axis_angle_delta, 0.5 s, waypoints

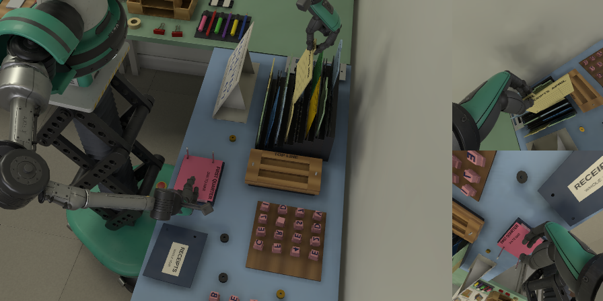R 359 -201 87, -3 96 -26, 6 -26 -96, 20, tips 15 29 125, 24 65 126, 7 64 125, -10 41 63, -22 40 56. L 610 103 386, -24 -2 -97, -97 -7 24, 0, tips 15 -40 124, 24 -54 125, 7 -53 126, -10 -42 56, -22 -42 51. Base. Camera 630 -882 1184, -15 59 -79, 97 25 0

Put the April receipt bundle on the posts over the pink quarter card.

right position: 4.2 3.4 2.4; rotation: 0.35 -0.92 0.17 20.5; gripper: 2.0; thumb: 0.0 0.0 0.0; index: 0.0 0.0 0.0; middle: 0.0 0.0 0.0; ring: 0.0 -0.1 0.2; little: 0.0 0.0 0.3
left position: -7.3 -5.2 -7.5; rotation: -0.07 1.00 0.03 15.6; thumb: 0.2 -1.3 -0.4; index: -0.1 0.6 -0.3; middle: -0.1 0.7 -0.4; ring: 0.0 0.0 0.0; little: 0.1 0.1 0.1
base: 0.0 0.0 0.0
